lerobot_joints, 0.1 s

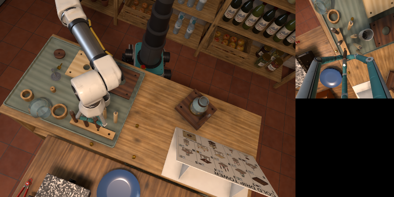R joints 80 38 -81 71 81 -89 -74, 697 -319 200, 0 0 -100, -28 96 0, 14, tips 0 -13 200, 12 7 199, -12 6 199. Torso joints 450. Base. Camera 952 -238 1037, -39 14 -91, 1 99 15
{"j1.pos": 79.5, "j2.pos": 38.4, "j3.pos": -81.2, "j4.pos": 70.6, "j5.pos": 80.8, "j6.pos": -89.2, "j7.pos": -74.4, "grip.pos": 8, "thumb_x.pos": 0.0, "thumb_y.pos": -13.4, "thumb_z.pos": 199.6, "index_x.pos": 11.8, "index_y.pos": 6.5, "index_z.pos": 199.1, "middle_x.pos": -11.6, "middle_y.pos": 6.4, "middle_z.pos": 199.2, "t1.pos": 450.2, "forward.pos": 0.0, "left.pos": 0.0, "turn_left.pos": 0.0}

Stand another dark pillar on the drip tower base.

{"j1.pos": 79.7, "j2.pos": 38.4, "j3.pos": -81.1, "j4.pos": 70.6, "j5.pos": 80.9, "j6.pos": -89.5, "j7.pos": -74.4, "grip.pos": 0, "thumb_x.pos": 0.0, "thumb_y.pos": -10.0, "thumb_z.pos": 198.7, "index_x.pos": 7.1, "index_y.pos": 3.8, "index_z.pos": 197.3, "middle_x.pos": -6.0, "middle_y.pos": 3.0, "middle_z.pos": 197.4, "t1.pos": 450.1, "forward.pos": 0.0, "left.pos": -0.1, "turn_left.pos": 0.0}
